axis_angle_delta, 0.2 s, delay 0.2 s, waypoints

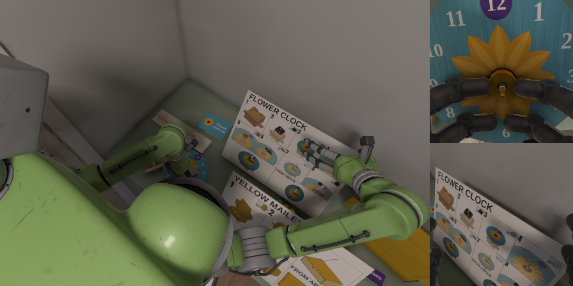R 460 -419 360, 74 35 -57, 43 -90 0, 126, tips 18 -74 147, 18 74 147, -18 74 147, -18 -74 147. L 336 11 63, -1 1 -100, -39 -92 0, 19, tips 18 18 130, 18 -17 130, -18 -11 127, -18 10 127. Base. Camera 39 -274 991, 43 21 -88, 40 -92 -2

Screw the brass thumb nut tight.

right position: 0.0 0.0 0.1; index: 0.0 0.0 0.0; middle: 0.0 0.0 0.0
left position: 0.9 0.9 0.0; rotation: -0.01 0.00 -1.00 42.0; gripper: 0.4; thumb: 0.0 -0.6 -0.2; index: 0.0 0.7 -0.3; middle: 0.0 0.0 0.0; ring: 0.0 0.0 0.0
base: 0.0 0.0 0.0
